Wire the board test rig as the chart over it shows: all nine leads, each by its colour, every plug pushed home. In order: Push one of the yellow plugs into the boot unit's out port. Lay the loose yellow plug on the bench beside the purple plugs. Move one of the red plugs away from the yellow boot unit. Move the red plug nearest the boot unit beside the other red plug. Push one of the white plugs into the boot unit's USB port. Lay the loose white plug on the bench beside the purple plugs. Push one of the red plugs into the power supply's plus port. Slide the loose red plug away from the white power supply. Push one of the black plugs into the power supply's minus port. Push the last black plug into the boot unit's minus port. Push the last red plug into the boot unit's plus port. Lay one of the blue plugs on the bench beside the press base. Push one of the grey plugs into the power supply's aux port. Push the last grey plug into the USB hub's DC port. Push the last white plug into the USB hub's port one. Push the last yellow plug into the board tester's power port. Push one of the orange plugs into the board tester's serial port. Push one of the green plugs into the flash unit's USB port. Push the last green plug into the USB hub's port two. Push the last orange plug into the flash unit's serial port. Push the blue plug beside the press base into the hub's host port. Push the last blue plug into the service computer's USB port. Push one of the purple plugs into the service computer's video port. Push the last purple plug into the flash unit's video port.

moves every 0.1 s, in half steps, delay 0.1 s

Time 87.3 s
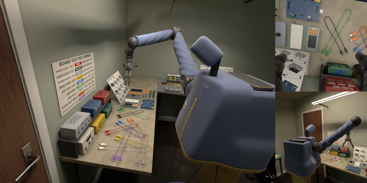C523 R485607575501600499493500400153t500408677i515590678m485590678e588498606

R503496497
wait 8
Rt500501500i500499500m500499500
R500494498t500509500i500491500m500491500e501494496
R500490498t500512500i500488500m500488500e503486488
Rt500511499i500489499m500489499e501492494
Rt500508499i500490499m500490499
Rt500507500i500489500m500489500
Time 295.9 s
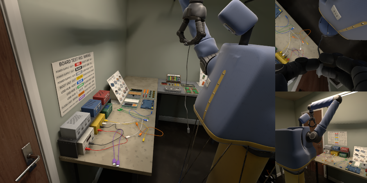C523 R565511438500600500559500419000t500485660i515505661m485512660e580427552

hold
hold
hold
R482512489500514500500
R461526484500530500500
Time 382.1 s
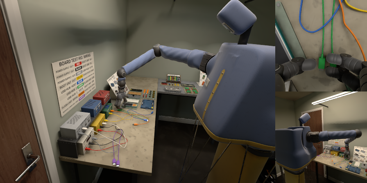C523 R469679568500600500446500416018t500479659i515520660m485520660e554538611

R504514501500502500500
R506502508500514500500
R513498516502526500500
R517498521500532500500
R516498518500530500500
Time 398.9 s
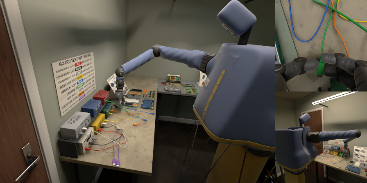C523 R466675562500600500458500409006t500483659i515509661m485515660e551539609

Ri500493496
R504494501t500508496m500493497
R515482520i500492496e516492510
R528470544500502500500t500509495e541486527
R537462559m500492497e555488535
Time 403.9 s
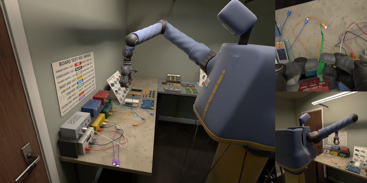C523 R483604517499600498458497409005t500484660i515508661m485514661e557486598

R483540397495488503500e432516452
R483540397494488500500e431520448
R483540397494490500500e432520444
R480540398495490503500e432522442
R478542400495488503500e433526438
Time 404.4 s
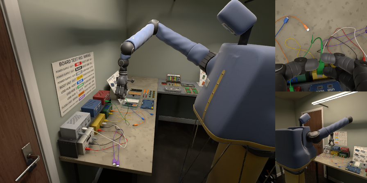C523 R478616489499600494468494405005t500484660i515508661m485514661e536488581

R475542401495488503500e436532436
R464542406495490503500e437534432
R452544412495490503500e438536427
R445544416496490501500
R438544418498492501500
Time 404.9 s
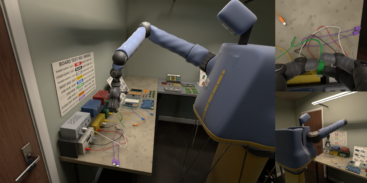C523 R468629464499600491478491403005t500484660i515508661m485514661e517495560

R435544422497494503500
R434544428497494503500e453542424
R429538447497494503500e463536435
R424532466e470536447
R433522489e480530466
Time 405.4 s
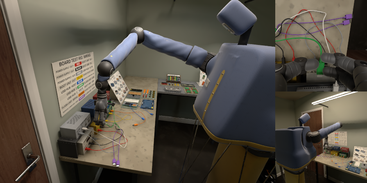C523 R448641445499599490484490402005t500484660i515508661m485514661e504505538

R448512503e488520481
R469502507
hold
hold
hold
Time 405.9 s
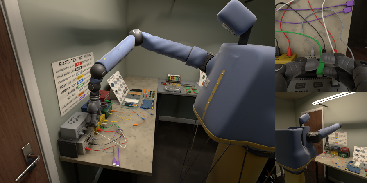C523 R439644446498599489485489402005t500484660i515508661m485514661e501509533

hold
hold
R500500500
hold
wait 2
R489498501500498498500
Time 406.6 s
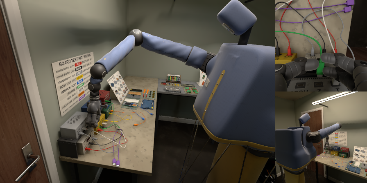C523 R438645446498599489484489402005t500484660i515508661m485514661e501509533

R478500505501498496500
R476504504
R479504501
R485504500
R492504500
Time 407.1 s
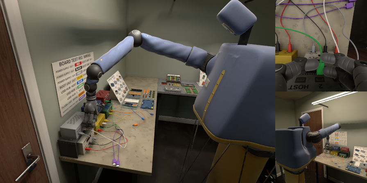C523 R433646447500599489485489402005t500484660i515508661m485514661e499511530

R494502499
R494500499
R494500499
R494498499
R494498500
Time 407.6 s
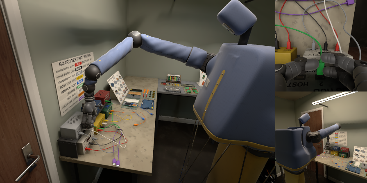C523 R431647447500599489485489402005t500484660i515508662m485514661e499512529

R494498500
hold
hold
hold
R494496500501502502500
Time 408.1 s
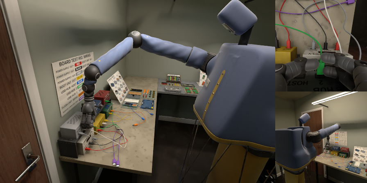C523 R430647447500599489485489402005t500484660i515508662m485514661e499512529

R492496500
R489496501501500504500
R487494501501500504500
R487494503
R489496501
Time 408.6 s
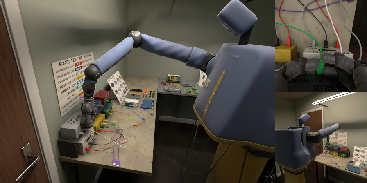C523 R429647448497599490486490402005t500484660i515508662m485514661e499512529

hold
hold
R496496499
R502498499
R504498499
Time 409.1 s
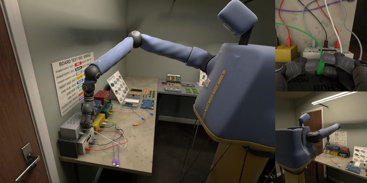C523 R429647448497599490485490402005t500484660i515508662m485514661e499512529

hold
hold
R502496499
R500498500m500484492
Rt500513491i500490492m500489493
Rt500502497i500502496m500498497
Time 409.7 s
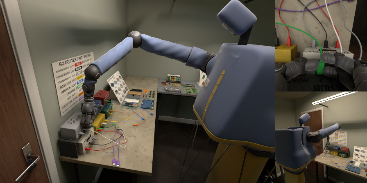C523 R429647448497599490486490402005t500484660i515508662m485514661e499512529

Rt500495500i500511498m500505499
Rt500493500i500512499m500505500
R500496498t500493501i500511501m500505500
Rt500497500i500504501m500504500
hold
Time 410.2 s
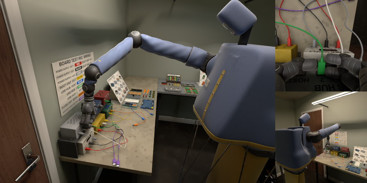C523 R429647448497599490485490402017t500479659i515518659m485518660e499512529

R503494497t500501499
R505486495e501492496
R511474497502500500500t500501500
R524462494511500497500m500499500
R533460490520500493500
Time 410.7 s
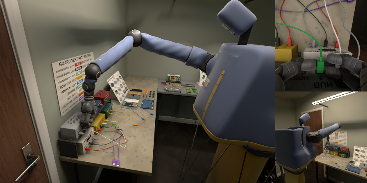C523 R430644448497599491485490402020t500478658i515520660m485522660e499509529

R523472489516500496500
R510490494
hold
hold
R539498493
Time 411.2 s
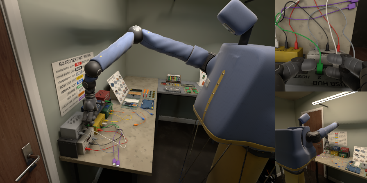C523 R434639447500600500485500401020t500479659i515520660m485521660e499504523

R578496485t500502499i500498499m500499500e507492520
R604494481t500499500i500499500m500501500e510486525
R615494484500498500500t500501499i500498499m500499500e511490530
R619492501500492498500t500500501i500500501e516488541
R619486520500490498500e522482551
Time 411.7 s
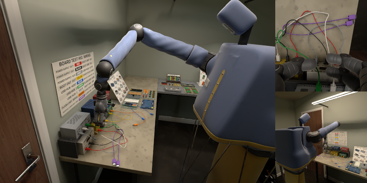C523 R455639444499600500486500401019t500479658i515519660m485521660e502500529

R612478540500488498500e529480565
R605480557501486496500e535480575
R593498575501484496500i500500499e537492582
R577522585500482498500e536508585
R564544590500482498500e532526584
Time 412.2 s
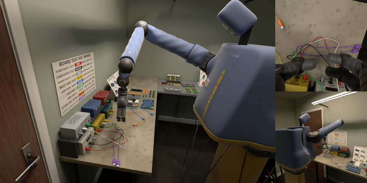C523 R482635455499600500497500400018t500479659i515519661m485520660e511494548

R553554592500484498500e532534584
R551558593500484498500e535540583
R550560595502484499500e537542582
R549564591502484499500e537546575
R547568584500486500500e542558581
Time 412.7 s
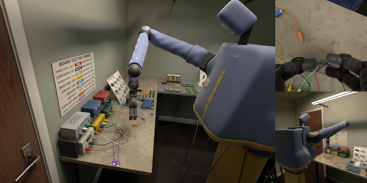C523 R500651484500600500515500401018t500479659i515519660m485520660e521503570

R539572574500488500500e543586585
R531572564502490500500e542606579
R523562549502494500500e543608568
R518546535502496500500e543592560
R510524517e525552533
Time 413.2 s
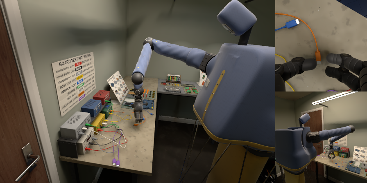C523 R509669502500600500525500403018t500479659i515519660m485520660e532526591

R506506501e508516510
Re505508505
hold
hold
R500496500
